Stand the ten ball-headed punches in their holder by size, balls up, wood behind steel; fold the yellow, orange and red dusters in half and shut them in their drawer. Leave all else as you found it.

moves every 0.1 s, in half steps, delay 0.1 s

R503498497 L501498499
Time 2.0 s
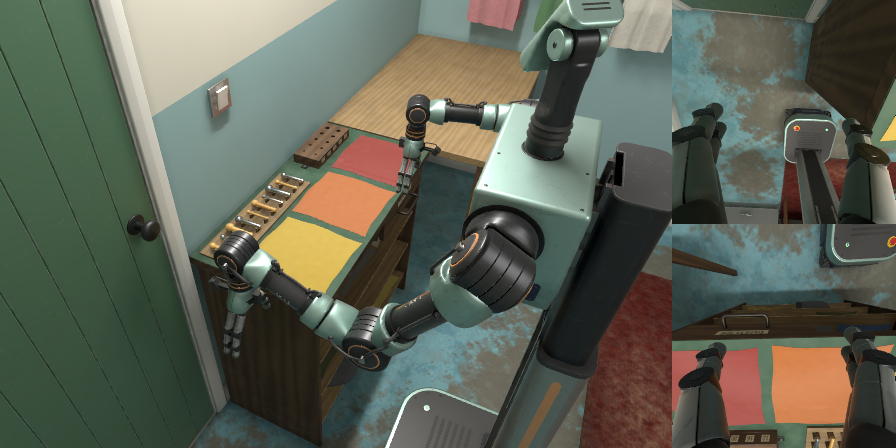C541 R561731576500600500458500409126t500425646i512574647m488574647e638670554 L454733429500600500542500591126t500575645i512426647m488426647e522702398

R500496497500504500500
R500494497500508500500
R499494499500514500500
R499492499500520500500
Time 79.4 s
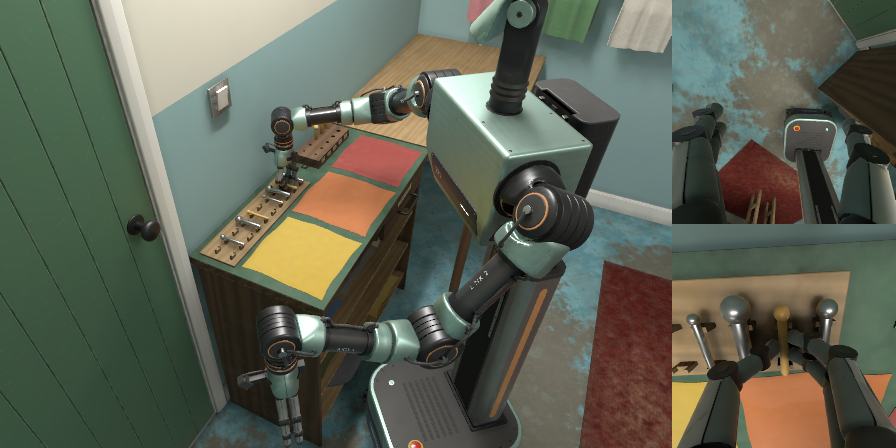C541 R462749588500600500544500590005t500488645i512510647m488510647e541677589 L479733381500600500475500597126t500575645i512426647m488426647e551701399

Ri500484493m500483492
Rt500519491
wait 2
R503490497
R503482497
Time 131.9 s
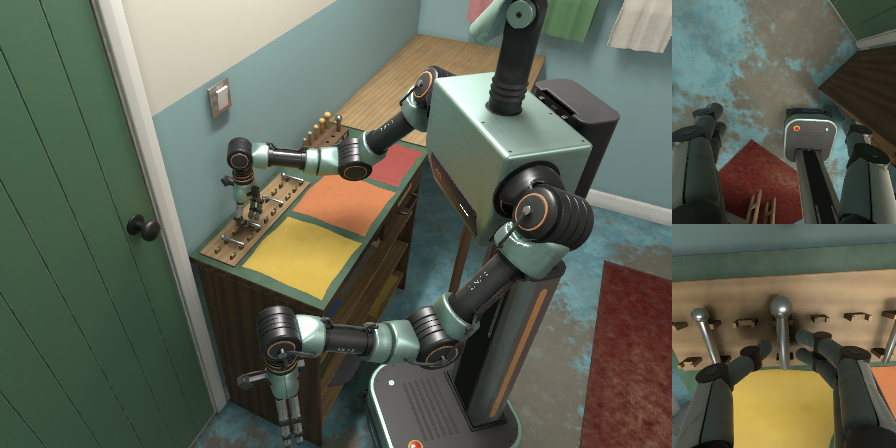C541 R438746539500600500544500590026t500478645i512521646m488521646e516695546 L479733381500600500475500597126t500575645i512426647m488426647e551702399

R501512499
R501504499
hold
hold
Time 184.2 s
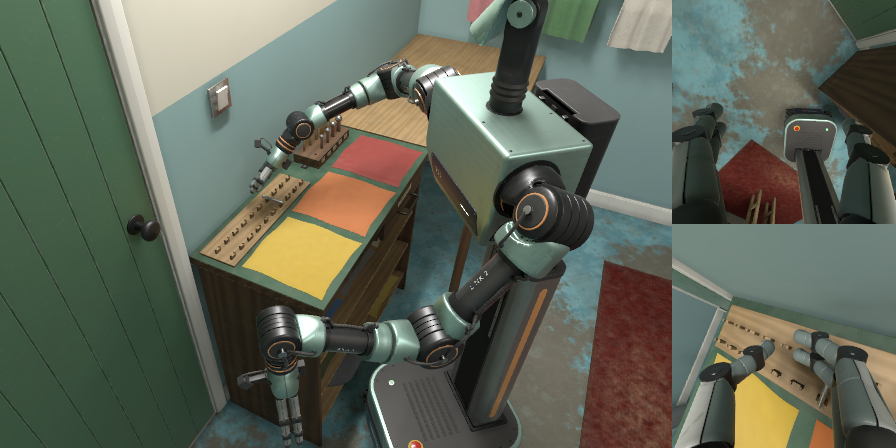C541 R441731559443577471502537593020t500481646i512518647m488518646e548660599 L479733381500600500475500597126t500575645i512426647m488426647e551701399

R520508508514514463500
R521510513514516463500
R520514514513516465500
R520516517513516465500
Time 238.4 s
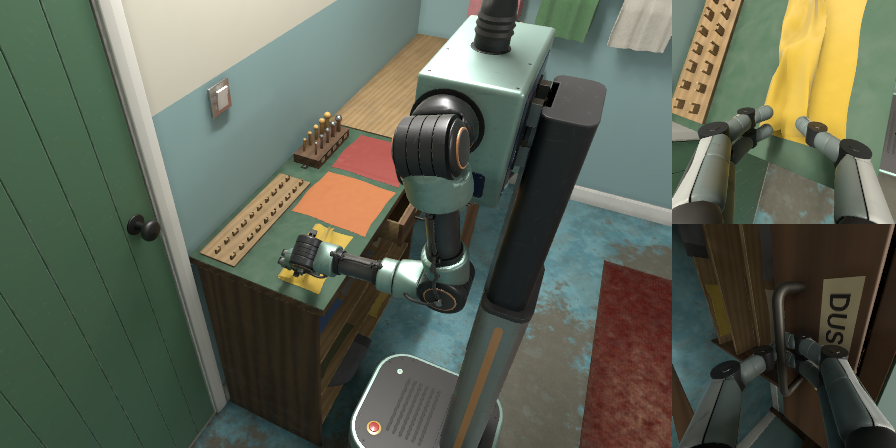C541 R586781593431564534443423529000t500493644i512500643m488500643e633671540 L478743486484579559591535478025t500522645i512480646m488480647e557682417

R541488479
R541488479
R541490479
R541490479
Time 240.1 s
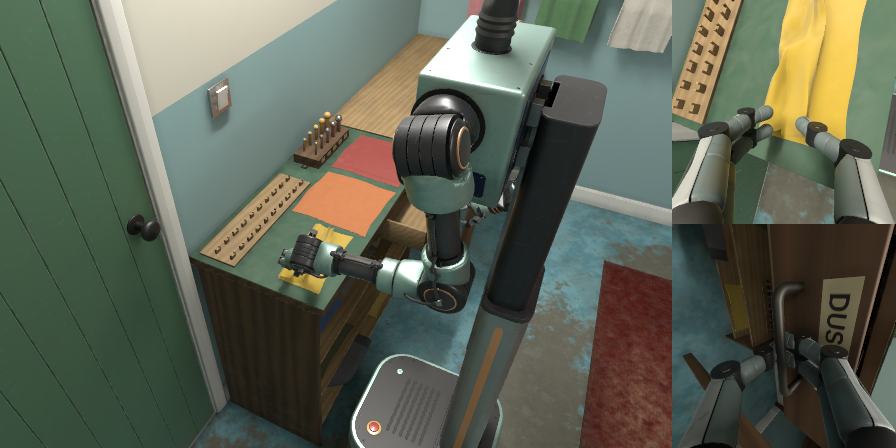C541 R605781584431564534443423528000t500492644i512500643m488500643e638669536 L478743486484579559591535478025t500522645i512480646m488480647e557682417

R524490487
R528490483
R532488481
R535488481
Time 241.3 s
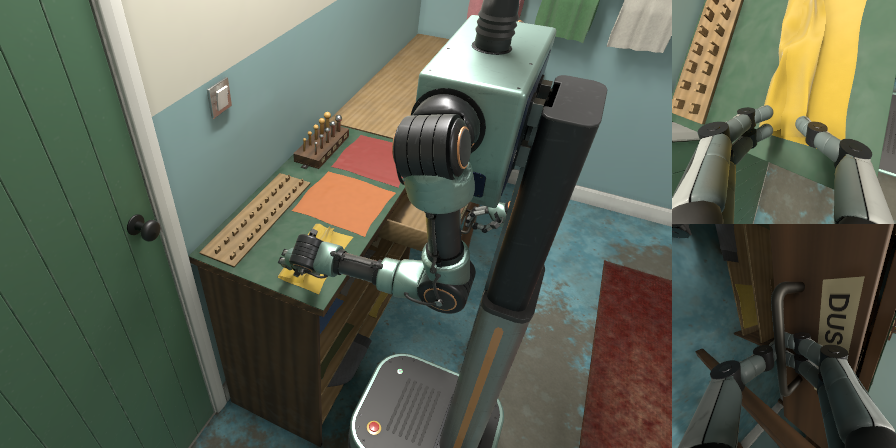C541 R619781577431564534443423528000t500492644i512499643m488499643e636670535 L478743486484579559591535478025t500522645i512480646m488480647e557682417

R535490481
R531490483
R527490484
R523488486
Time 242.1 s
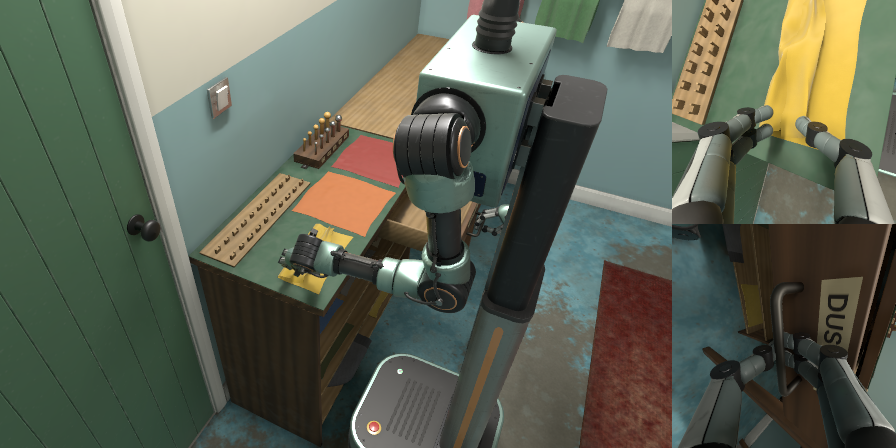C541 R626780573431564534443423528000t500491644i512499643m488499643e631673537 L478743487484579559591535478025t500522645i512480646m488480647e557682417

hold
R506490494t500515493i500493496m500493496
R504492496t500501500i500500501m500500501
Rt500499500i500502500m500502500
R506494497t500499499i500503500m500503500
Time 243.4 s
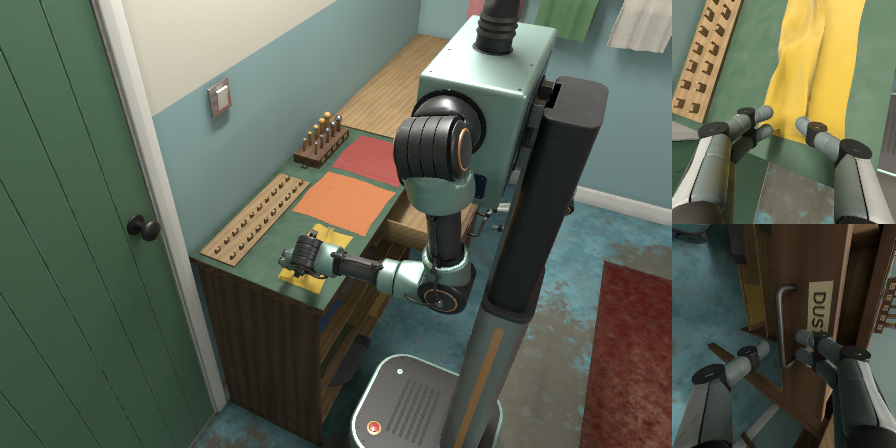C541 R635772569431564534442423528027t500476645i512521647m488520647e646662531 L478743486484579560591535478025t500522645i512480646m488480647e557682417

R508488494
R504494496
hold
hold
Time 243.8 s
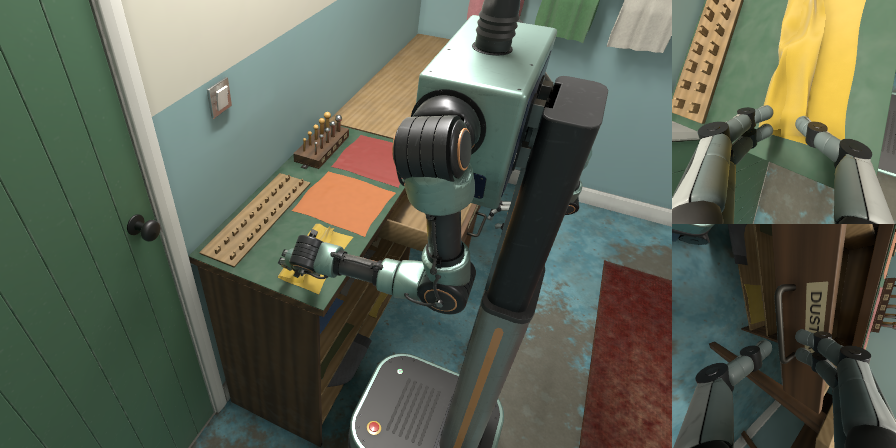C541 R637770568431564534442423528026t500478646i512521647m488520647e649660530 L478743486484579559591535478025t500522645i512480646m488480647e557682417

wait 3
R499498499
hold
hold
B499500500
B490499500
B475497500
B459496500
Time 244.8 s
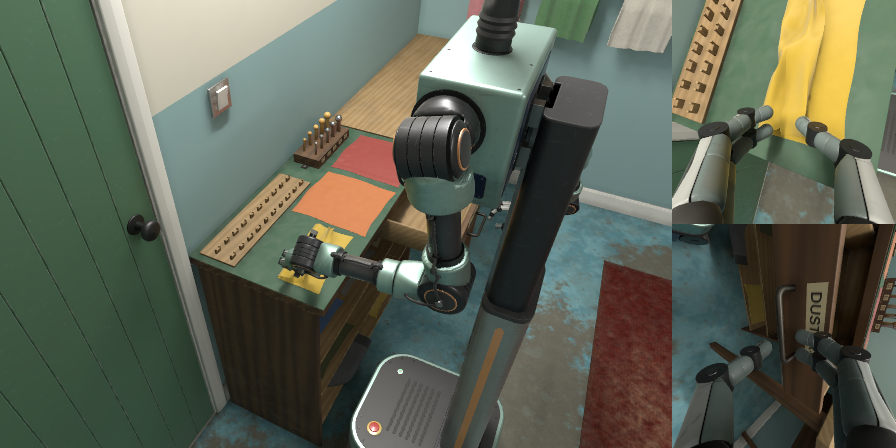C541 R637770568431564534442424529026t500478646i512521647m488520647e650660530 L479743486484579559591535478025t500522645i512480646m488480647e558682417

B452495500
B453495500
B462496500
B480498500
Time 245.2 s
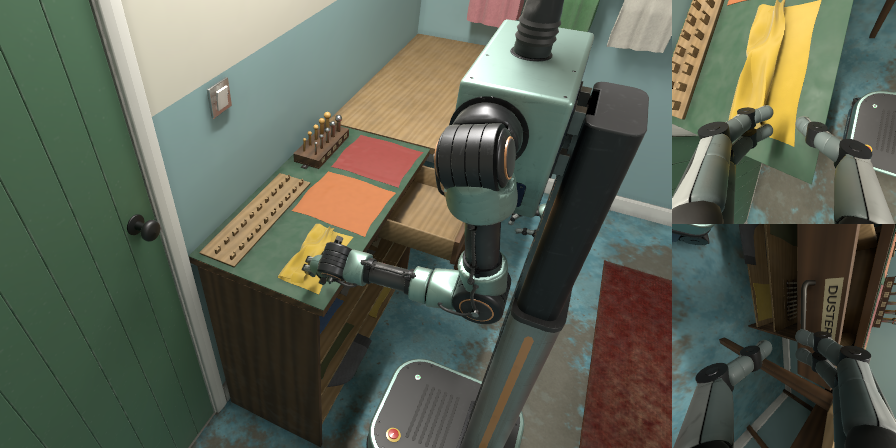C541 R655770561431564534443423528026t500478646i512521647m488520647e667660523 L497742479484579560591535478025t500522645i512480646m488480647e576682411

hold
hold
hold
hold
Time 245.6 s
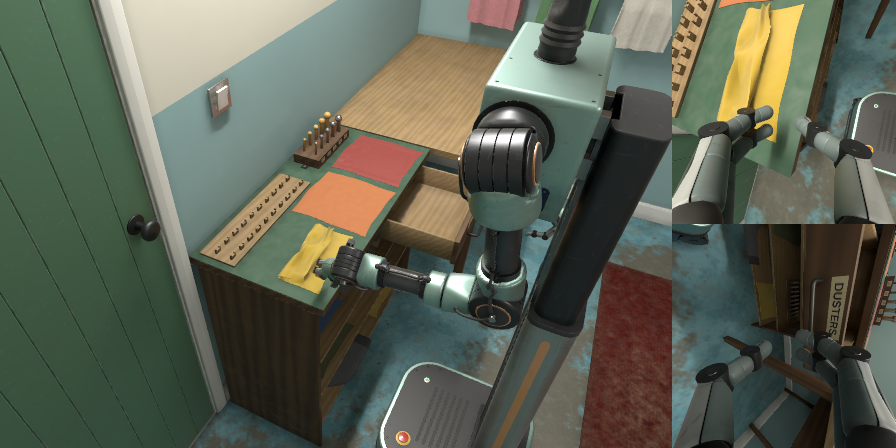C541 R659770560431564534442423528026t500478646i512521647m488520647e672660522 L500743478484579559591535478024t500522645i512480646m488480647e579682409

hold
hold
hold
hold
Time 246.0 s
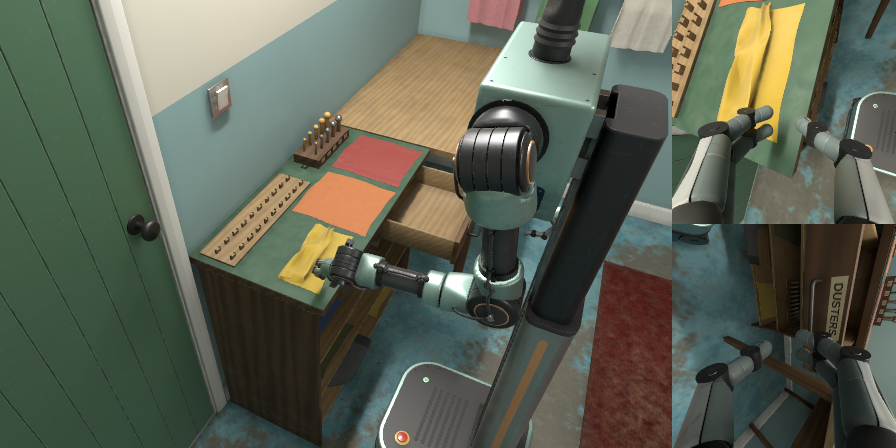C541 R659770559431564534442423528026t500478646i512521647m488520647e672660522 L501742478484579560591535478024t500522645i512480646m488480647e580682409

hold
hold
R490500487 L497500500t500501500i500499500m500499500
R480502475 L496500501497502500500
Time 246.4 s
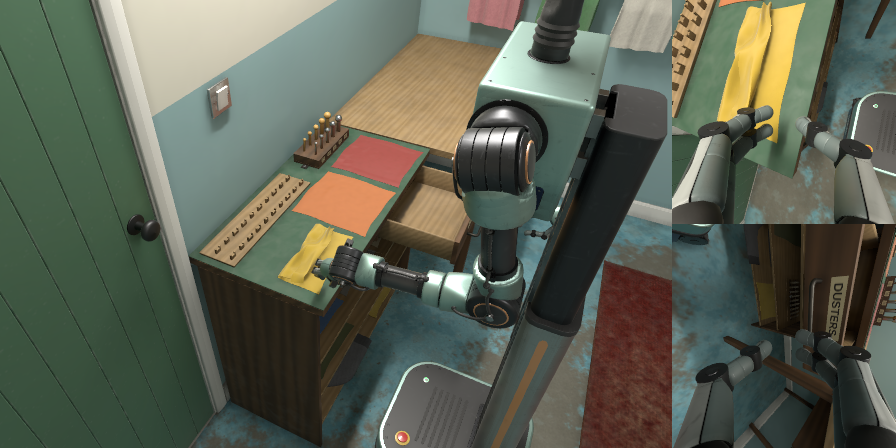C541 R659770560431564534442423528026t500478646i512521647m488520647e672660522 L500743478484579559591535478024t500522645i512480646m488480647e580682409

R467502459499500499500 L490498501496502499500
R453500448497500497500 L487500501496502499500
R437498432496502496500 L484500504494502497500
R427496423496502493500 L483500506496504496500
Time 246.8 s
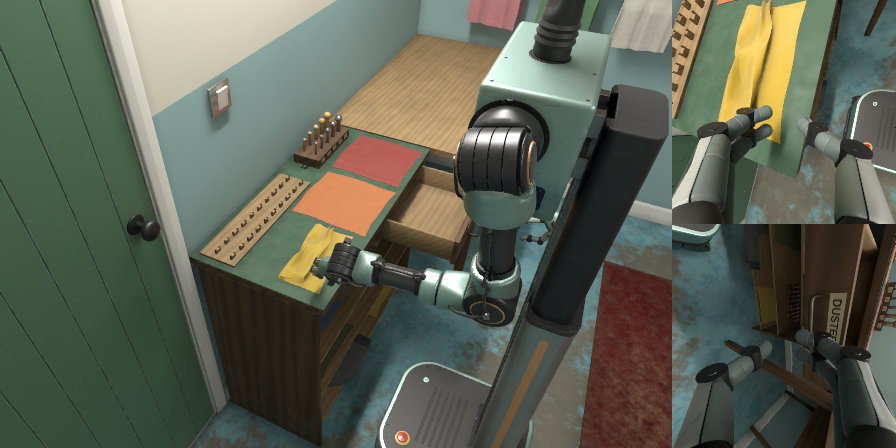C541 R653771553432565533442424529026t500478646i512521647m488520647e675657517 L499743478485580558591534476026t500522645i512479646m488479647e578683410

R420494418493502490500 L480500506494504494500
R419490420494502489500 L479502504493504496500
R415486424493502487500 L479500507493502496500
R415484427490502487500 L480500509496502496500
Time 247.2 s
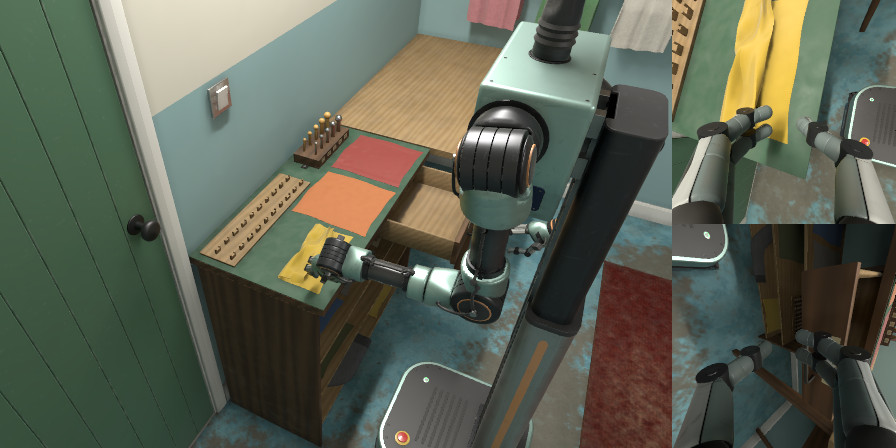C541 R637770537437571532438429533026t500478646i512521647m488520647e680650505 L496743480489583555591530472026t500522645i512479646m488479647e572683413

R410480431490502487500 L482500507494504497500
R409478438490502487500 L483500506493504496500
R405474445489502486500 L482500507493504496500
R402470454484500485500 L480500509493502496500
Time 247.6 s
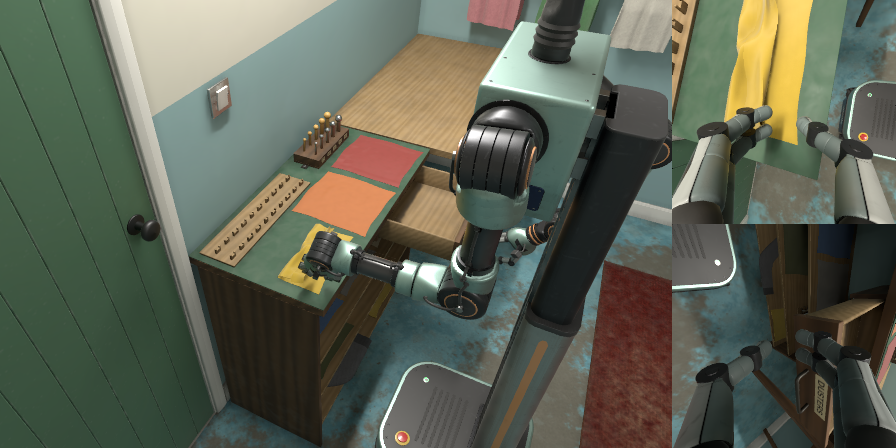C541 R619767523444578528432438539026t500478646i512521647m488520647e679648492 L492743481492585551591527469026t500522645i512479646m488479647e567684416

R398464467484498485500 L482502507494502497500
R394460485483498486500 L482500507496502496500
R391462496482498487500 L482500507493504496500
R394464505482496487500 L480500509493504496500
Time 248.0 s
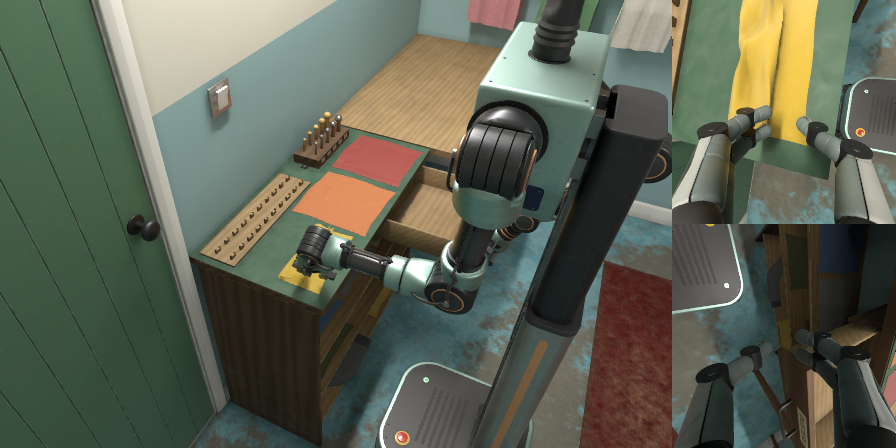C541 R602761516452585521427448544026t500478646i512521647m488520647e672650481 L489744483495587548591523467026t500522645i512479646m488479647e561683419

R395464515483494489500 L482500510493502496500
R397464522483494492500 L482500507493502496500
R398464526483494492500 L484498507493502496500
R398466529484494490500 L482500507494504497500
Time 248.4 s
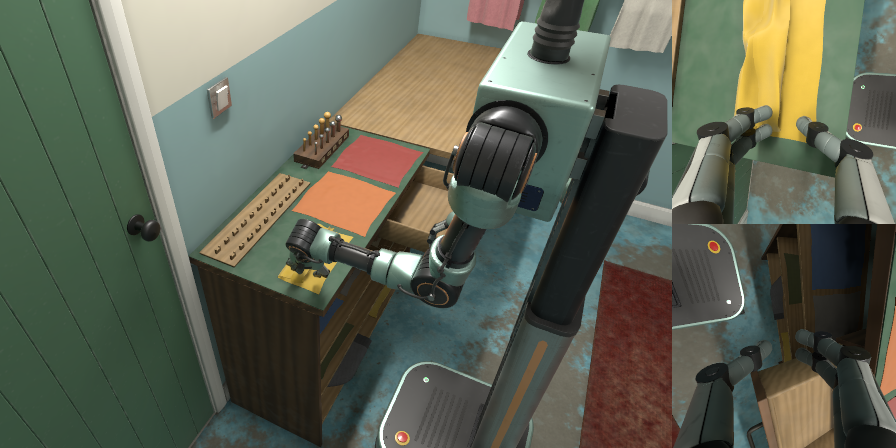C541 R577753518459591508421461548026t500478646i512521647m488520647e662661481 L484744485499590543591518464026t500522645i512479646m488479647e555682422

R400466530486496489500 L482500507494504497500
R397464533486496489500 L483500506493502496500
R398468535486496489500 L483500506494502494500
R400472536489496489500 L482498507496502496500
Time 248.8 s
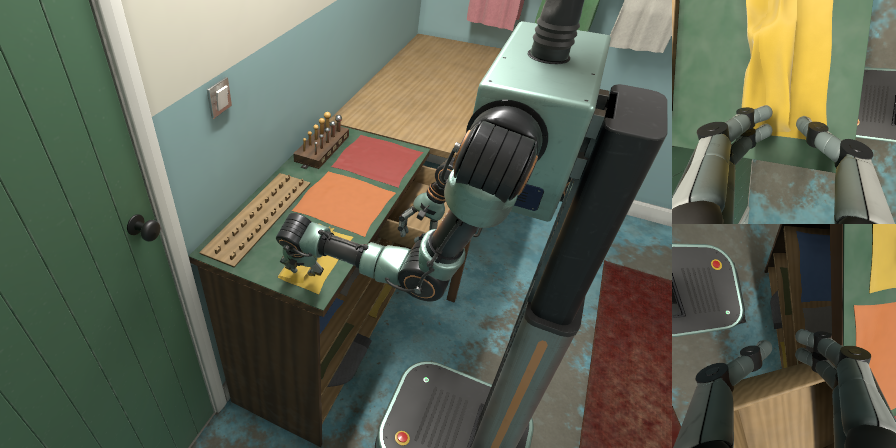C541 R559747524465594498418470549026t500478646i512521647m488520647e645675490 L481744486502592540591515461026t500522645i512479646m488479647e548681425

R396476537490496487500 L482498507494502497500
R398480535490496487500 L484500507493502496500
R397486533491496486500 L484500507491502497500
R394490530491496486500 L484498507490502499500
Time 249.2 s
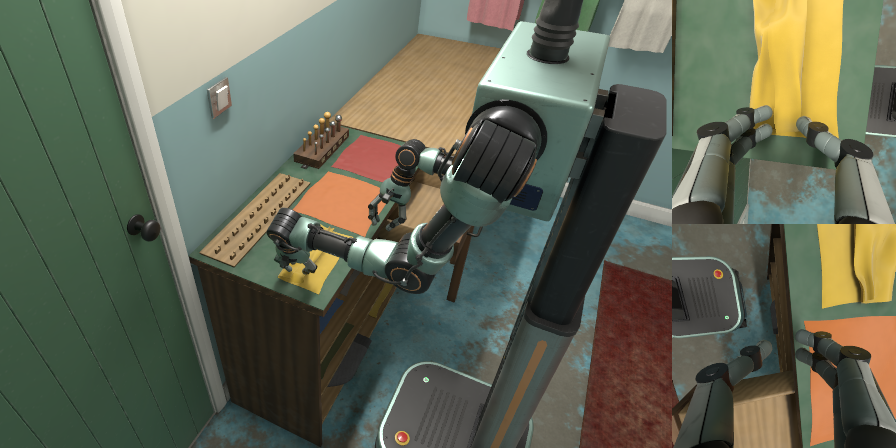C541 R535742532474596488414483548026t500478646i512521647m488520647e621683503 L477745488506593535591509459026t500522645i512479646m488479647e542679428

R394498525496498484500 L484500507487502499500
R391504522498498484500 L484500507487502499500
R393510512504498484500 L483498509486502500500
R395512503508498486500 L484498507486502500500
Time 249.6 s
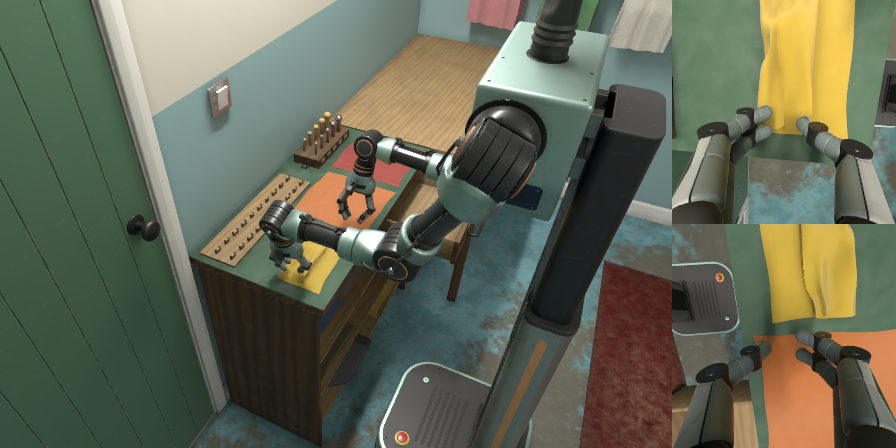C541 R513742538485598483412495547026t500478646i512521647m488520647e594682514 L473745489508596527590505457026t500522645i512479646m488479647e536676433

R412512492511498489500 L487498507487502501500
R429510489513498490500 L490498504487502501500
R450508488511498494500 L494496503487502501500
R466504489508498497500 L497496503489500503500
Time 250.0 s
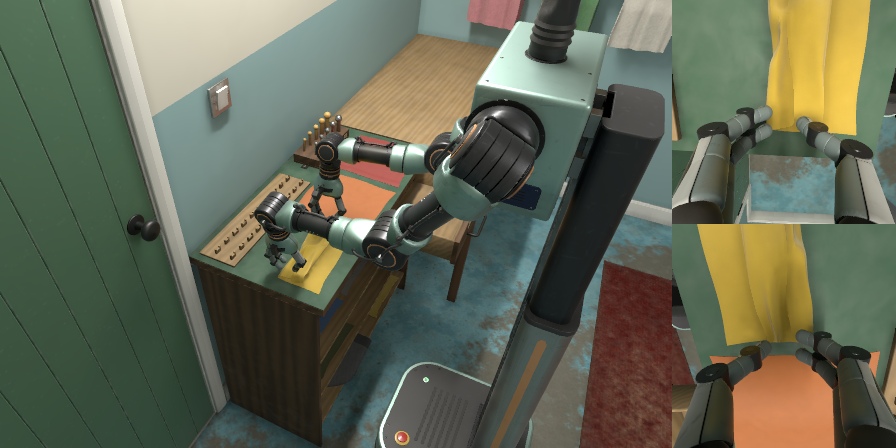C541 R494745538495599489411501545026t500478646i512521647m488520647e571672518 L470746491508598518590501456026t500522645i512479646m488479647e532672438

R484502493 L500498503
R497498497503500500500
L501496499499500501500
R503498497
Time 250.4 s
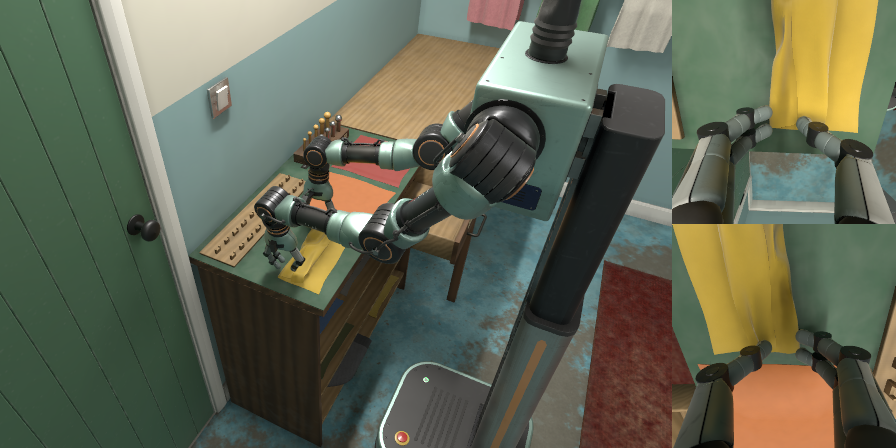C541 R489745537497600494410500544026t500478646i512521647m488520647e565667518 L469745491506599513590500456026t500522645i512479646m488479647e530670440

hold
hold
hold
L503500497
R506496500
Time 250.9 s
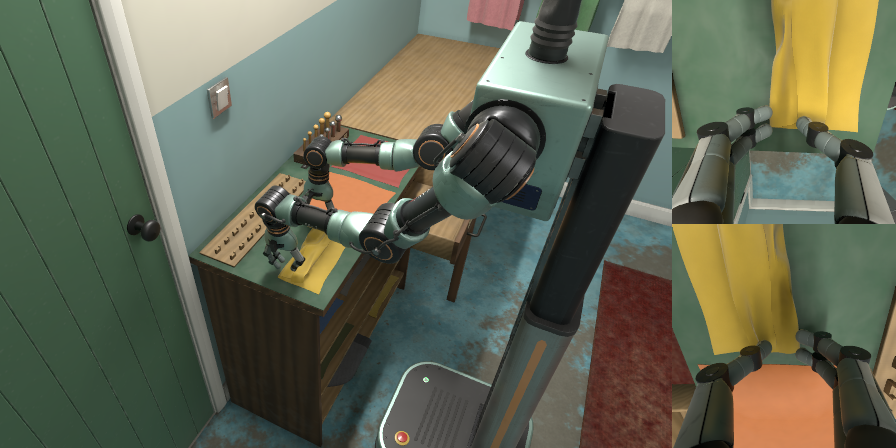C541 R489745537497600494410500544026t500478646i512521647m488520647e565667518 L469745491506599512590500456026t500522645i512479646m488479647e531670440

hold
hold
hold
hold
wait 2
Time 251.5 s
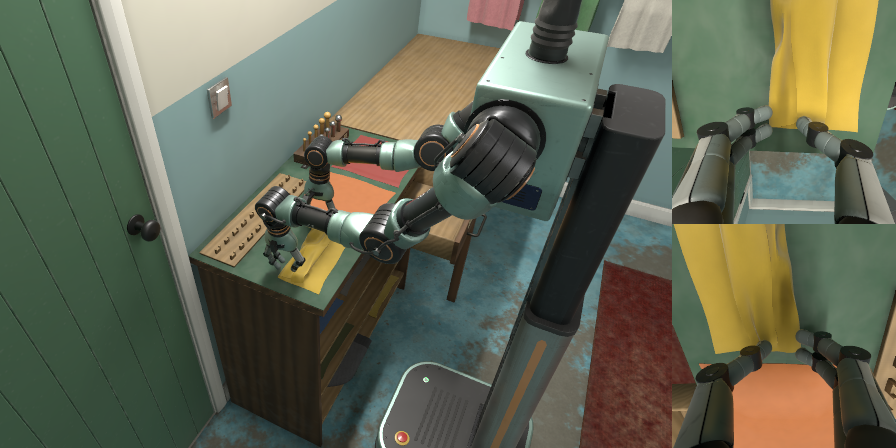C541 R490745537497600494410500544026t500478646i512521647m488520647e566668518 L469746491506599512590500456026t500522645i512479646m488479647e531670440

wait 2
R501502499 L504500499
R501506499501500499500 L504504499497500500500
R501510499503500497500 L504510501
R504514499503500497500 L503514503496500501500
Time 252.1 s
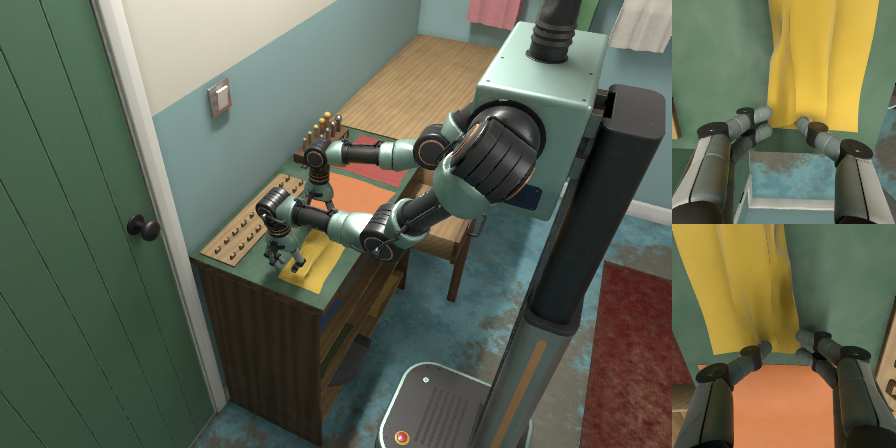C541 R490746537498600494410500544026t500478646i512521647m488520647e565667518 L470746491506599511590500456026t500522645i512479646m488479647e531670440

R503516500504500499500 L506516503496500501500
R503514500506500497500 L507514501496500501500
R501514499 L507514501496500501500
R503514497503500497500 L506514500496500501500
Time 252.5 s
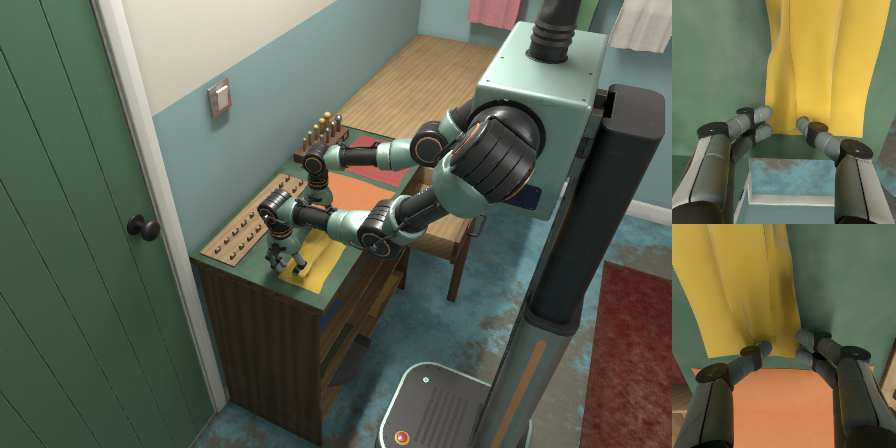C541 R490750537500600497410501544026t500478646i512521647m488520647e563666519 L470750491505600508590499456026t500522645i512479646m488479647e530669442

R503512500503500497500 L504512501497500503500
R503508500 L503508500497500503500
R503504500503500500500 L503504500
Rm500501500 Lt500499500
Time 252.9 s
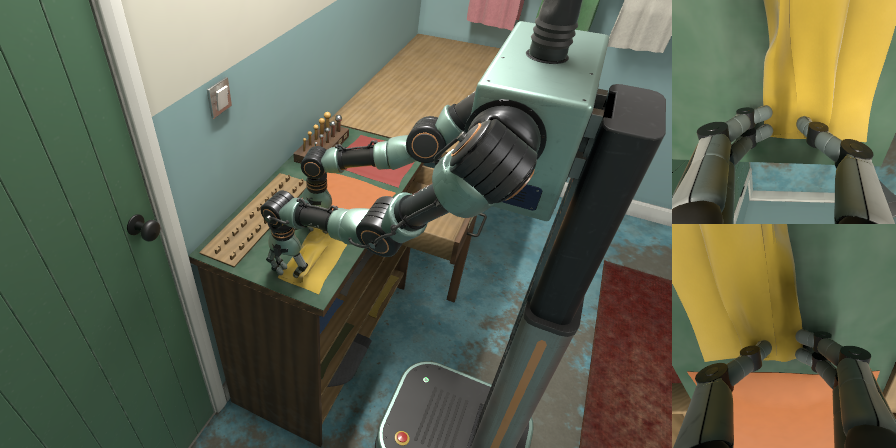C541 R490752537501600499410502544026t500478645i512521647m488520646e560663520 L471752492504600506590499456026t500523645i512479646m488480646e529668443

Lm500499500
hold
Ri500499500 Lm500499501
Rt500504499i500497499m500498499 Lt500497499i500502499m500501500
Rt500510497i500493498m500493498 Lt500491497i500507498m500506499
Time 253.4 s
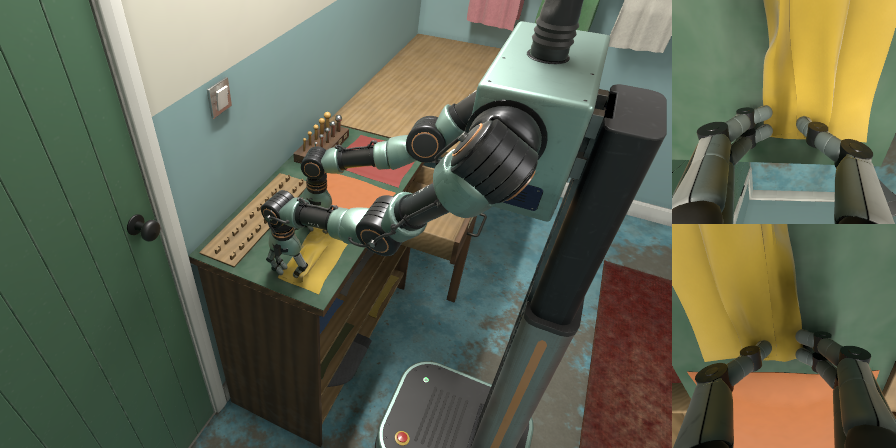C541 R490752537502600499410502544026t500478645i512520647m488520646e560663520 L470752492504600506590499456026t500522645i512479646m488480646e529667443

Rt500515495i500489497m500489497 Lt500485495i500511497m500510497
Rt500514495i500490497m500489497 Lt500486495i500511497m500511497
Rt500509497i500492498 Lt500491497i500508498m500509498
Rt500502500i500497500m500497500 Lt500498501i500503500m500505500
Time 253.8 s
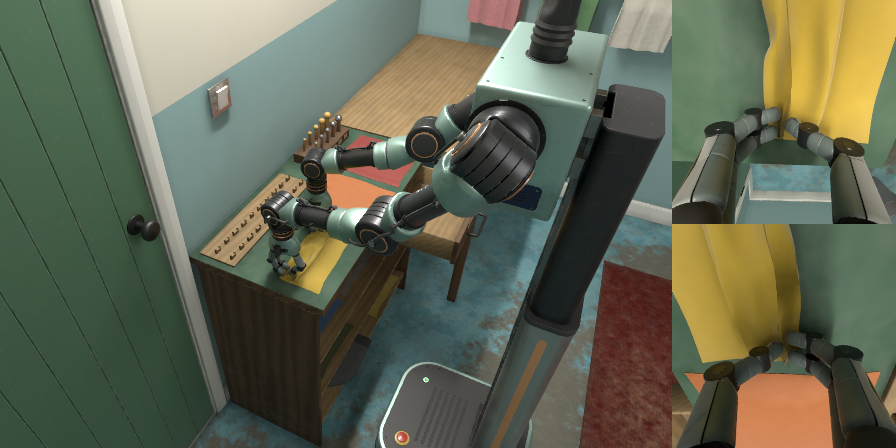C541 R490753537502600499410502544004t500490641i512511644m488512644e560663520 L470753492504600506590499456005t500509641i512489644m488487644e529667443

Rt500498502i500500501m500500501 Lt500502502i500500501m500501501
Rt500497502i500501501m500501501 Lt500504503i500498502m500500501
Rt500496502i500502501m500501501 Lt500504502i500498502m500500501
Rt500493504i500504502m500504502 Lt500504502i500497501m500499501
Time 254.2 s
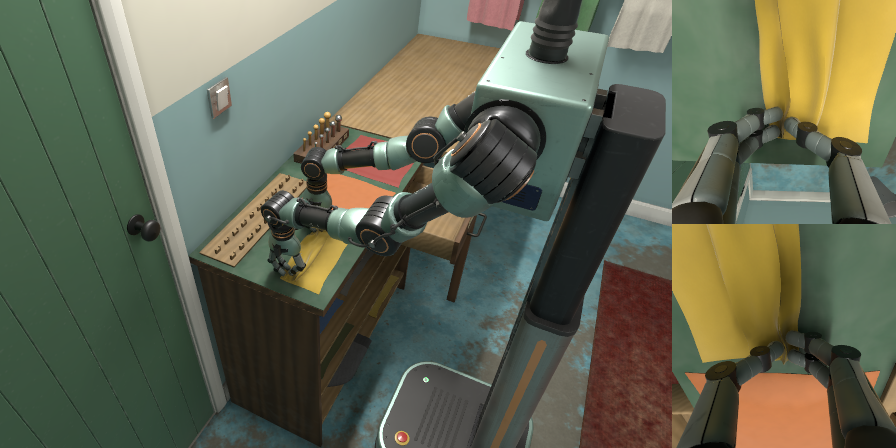C541 R490752538501600500410501544003t500491642i512510645m488511644e560663520 L470752492504600506590499456004t500510643i512490645m488488645e529668443

Ri500504502 Lt500505502i500496501m500498501
Rt500493503i500504502m500504502 Li500496501
Rt500495503i500502501m500503502 Lt500503502i500498501m500497502
Rt500500501i500499500m500500501 Lt500500501i500501500m500499501
R504502499t500507498i500494498m500495498 Lt500493498i500506498m500504499
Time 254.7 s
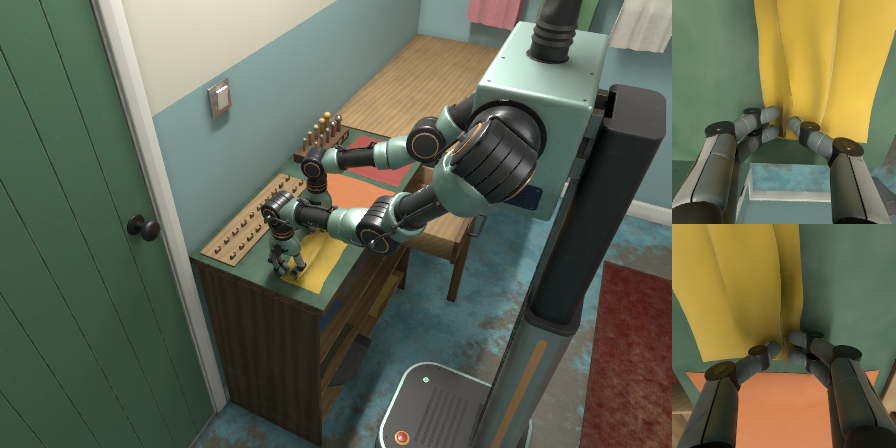C541 R490752537501600500410501544009t500487644i512513646m488513646e560663520 L471752492504600506590499456009t500513644i512486646m488488645e529668443

Rt500512495i500488496m500490496 Lt500488495i500511496m500509497
Ri500490496 Lt500487494i500511496m500510496
Rt500506498i500494498m500494498 Lt500493497i500507498m500508498
Rt500506497i500494498 Lt500493497m500507498
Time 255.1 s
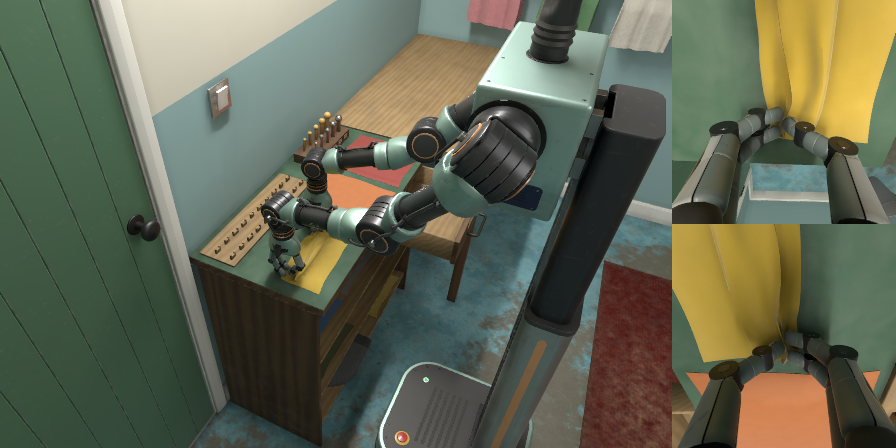C541 R490752537501600500410502544000t500492643i512509645m488510645e560663519 L470753492504600506590499456000t500506642i512492644m488491644e529668443

Rt500510496i500492497m500492497 Lt500492497i500507498m500507498
Rt500510495i500491496m500491497 Lt500491496i500508497m500508497
hold
Rt500510495 Lt500490495
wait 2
R504496499496500501500 L504496496510500496500i500509496
R506492500490500504500 L504492496518500493500
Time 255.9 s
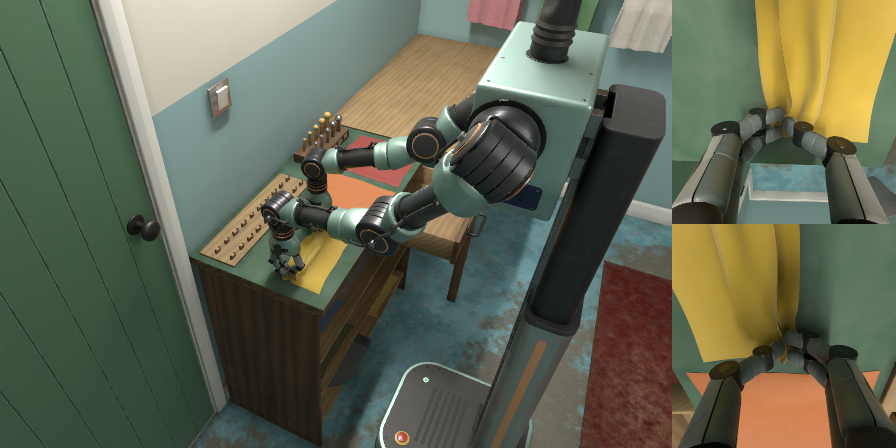C541 R490752537501600499410501544000t500492643i512509645m488510645e561663519 L470752492504600506590499456000t500505643i512492645m488492644e529668443

R507486499489500509500 L504486493518500493500m500508497
R508478497489500509500 L507478496514500494500i500509497m500508497
R510472499492500509500t500511495i500491497 L507472496513500499500
R508468500492500509500 L508468494513500499500
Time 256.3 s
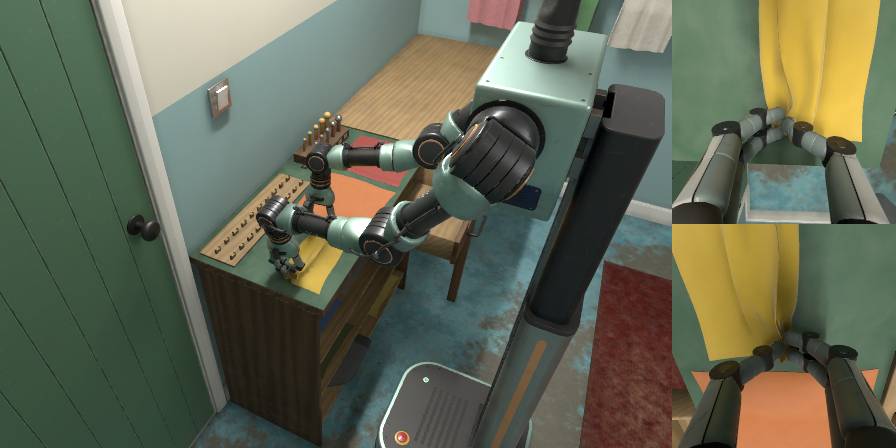C541 R491749537496600492410500544000t500492643i512508645m488510645e565667519 L471750491509598518590500456000t500505643i512493645m488493644e530671438

R510468499492500509500m500490496 L508468494513500499500m500508497
R508466497490500510500i500491496 L507468496511498497500
R508468497492502509500 L507468496510498499500
R508468497492502509500 L507466496510498499500t500490495
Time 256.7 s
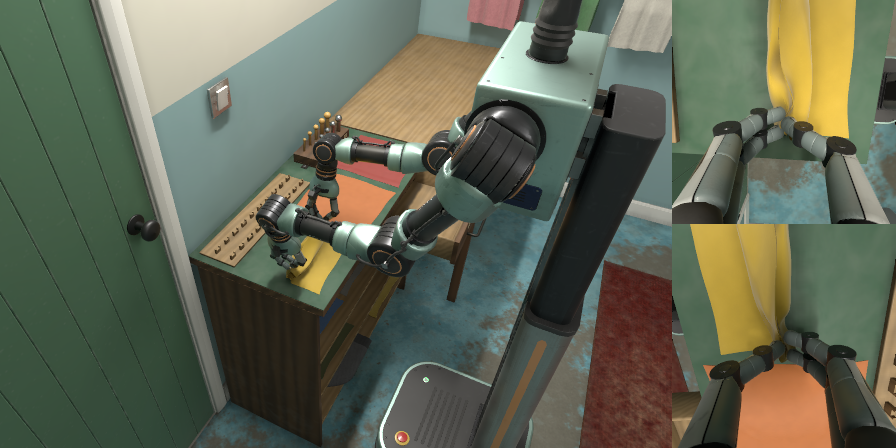C541 R492743537490598486411497545000t500492643i512508645m488510645e571672518 L473743491509596526590503456000t500505643i512493645m488493645e534674435

R508468497493500507500 L510468496510500499500i500509496
R510468496493500507500 L507468496511500500500
R508466497493502507500 L508468494508498500500
R508468497493502507500 L507468496507498501500
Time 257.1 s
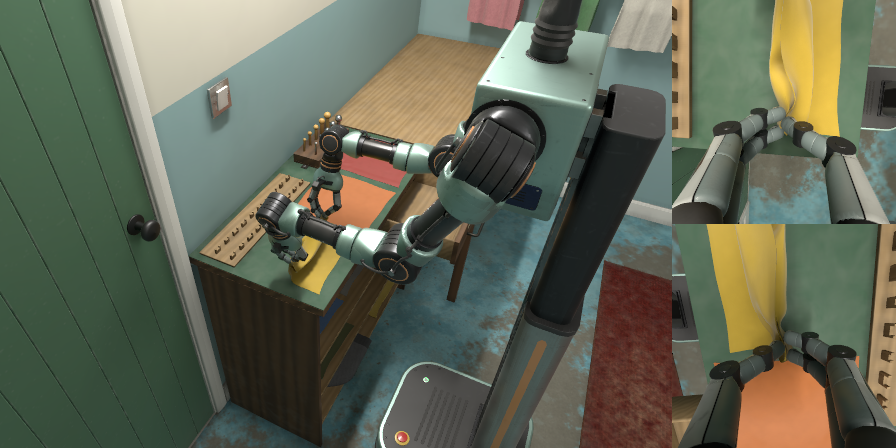C541 R493736536484597481411494545000t500492643i512508645m488510645e576674517 L474737490510594533590506457000t500505643i512494645m488494645e537676432

R507472499493500507500 L508472497506498500500
R508476497494500506500 L506476497506500500500
R506482497496500504500 L506482497
R504486499497500503500 L503488497501500501500
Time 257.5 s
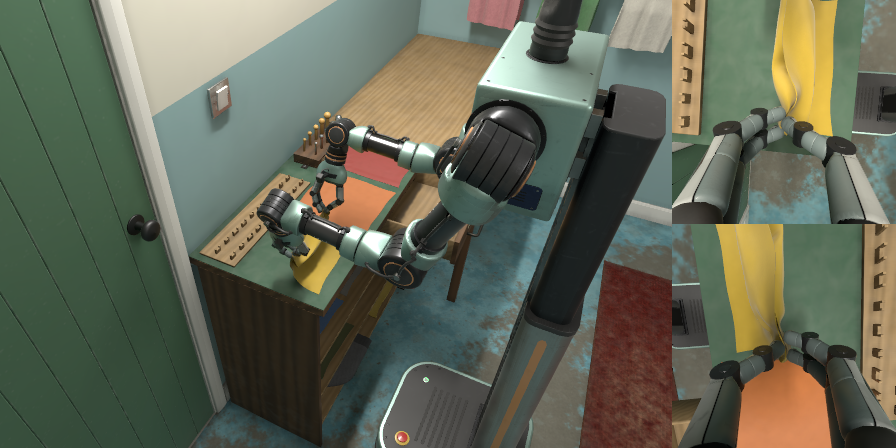C541 R494731536480595477412492546000t500492643i512508645m488510645e579676517 L475731489509593537591508458000t500506643i512494645m488494645e540678430

L503492497
hold
L503498500
hold
hold
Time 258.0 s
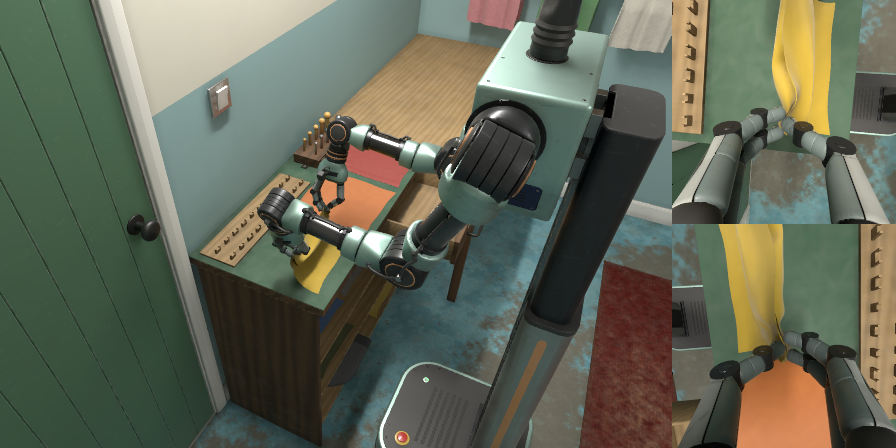C541 R495730535479595476412492546000t500492643i512508645m488510645e580676517 L475730489509592537591508459000t500506643i512494645m488494645e540678429

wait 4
L501498499
hold
R501496499499500501500 L501496499
R504492499 L503492497503500500500
R507486499499502504500 L506486497506498500500
R508480497497502506500 L507480496506498500500
R510474496497502506500 L510474496506498500500
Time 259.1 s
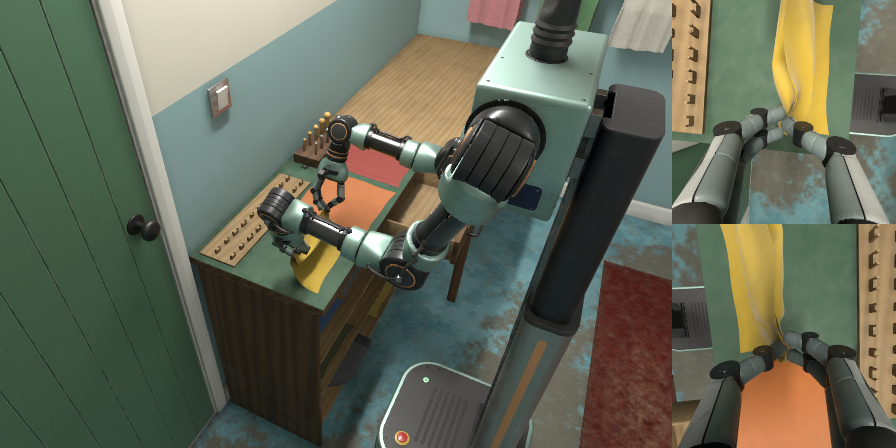C541 R495729535478594476412491547000t500492643i512508645m488510645e581677517 L475729489509592539591509459000t500506643i512494645m488494645e541678429

R510468496499502507500 L511468494506498503500
R511466494 L511466494506498503500
R511464494499502507500 L511464494506498503500
R510464496499502507500 L511464494506498503500
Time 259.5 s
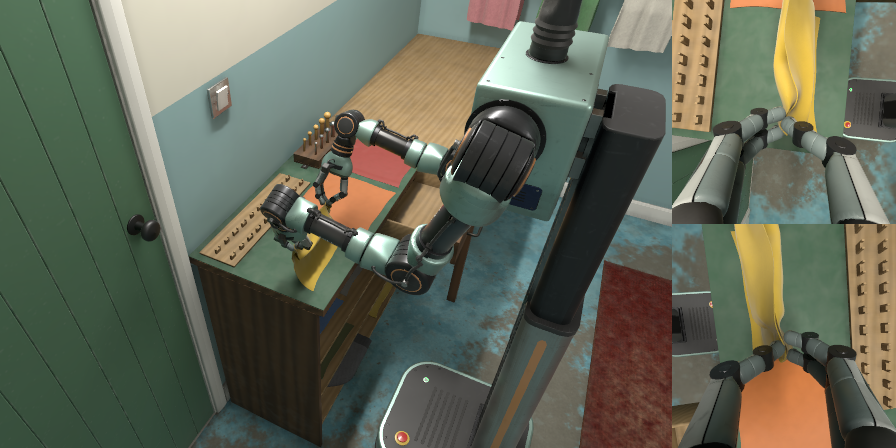C541 R497723535473593475413488548000t500492643i512508645m488510645e584678516 L477723488507590542591512461000t500506643i512494645m488494645e544680427

R513464496499502507500 L511464494506498503500
R511464494497502506500 L511464497506498503500
R511464494497502506500 L513466496506498503500
R511468497497502506500 L511466494507498501500
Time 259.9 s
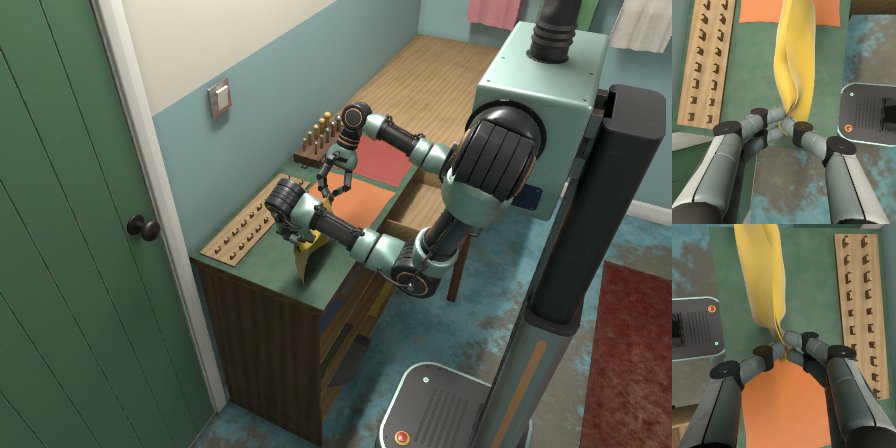C541 R498716534468591474415484550000t500493643i512508645m488510645e587679514 L479716487504589546592515463000t500506643i512494645m488494645e546680426

R510472496500502506500 L510470496507498501500
R507476496 L507476496504498501500
R507480496499500504500 L506482497
R504488499 L504488499501500501500
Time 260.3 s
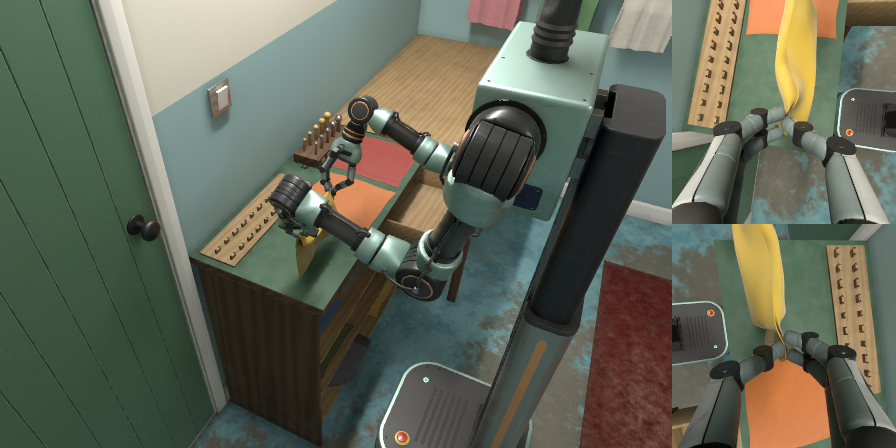C541 R500711533465590474416482551000t500493643i512508645m488510645e589680513 L480711487503587550592517465000t500506643i512494645m488494645e548681425

hold
Rt500510495 L503496500
hold
hold
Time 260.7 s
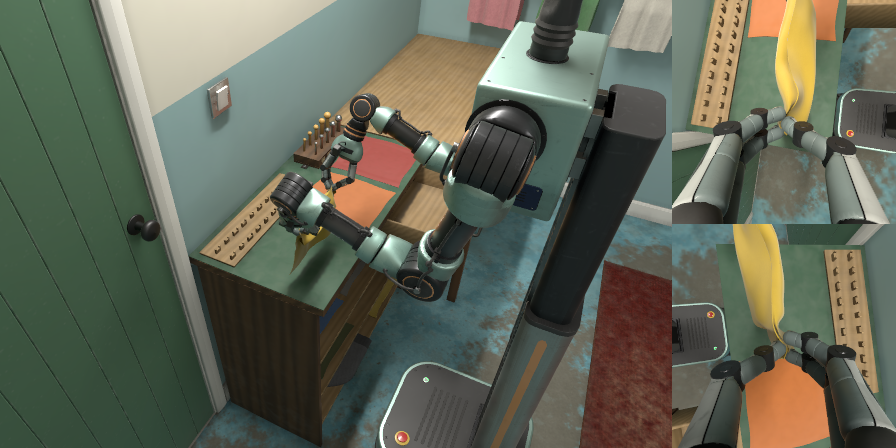C541 R500709533464589473416481551000t500494643i512507645m488508645e589680514 L481709487502586550592518465000t500506643i512494645m488494645e549681425

hold
hold
hold
hold
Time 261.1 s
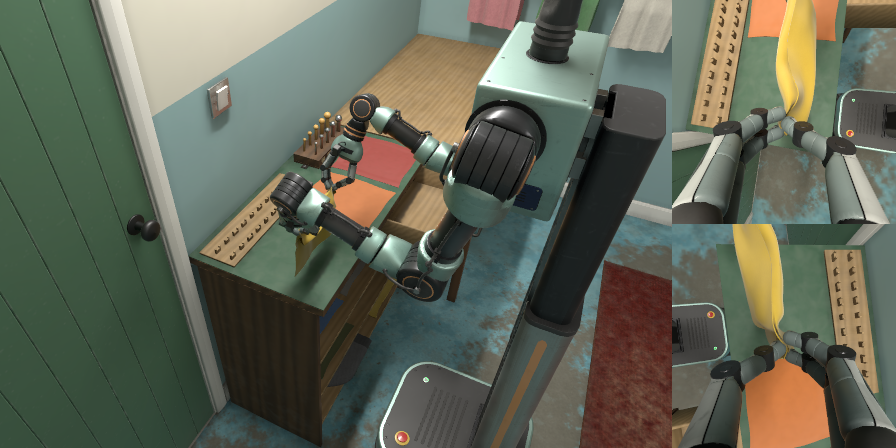C541 R500709533464589473416481551000t500494643i512507645m488508645e589680514 L481709487502586550592518465000t500506643i512494645m488494645e549681425

hold
hold
hold
hold
